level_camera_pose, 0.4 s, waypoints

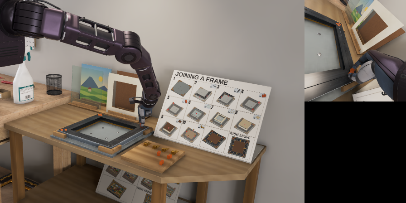R -13 548 1451, 0 100 0, -22 0 98, 5, tips 13 26 104, 14 50 105, 6 38 53, -9 36 47, -19 36 43. Base. Camera 585, 2 29 96, 100 -6 0
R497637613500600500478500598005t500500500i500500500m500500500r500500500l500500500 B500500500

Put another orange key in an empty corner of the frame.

R497636613500600500478500598000t501511497i502490497r500499500
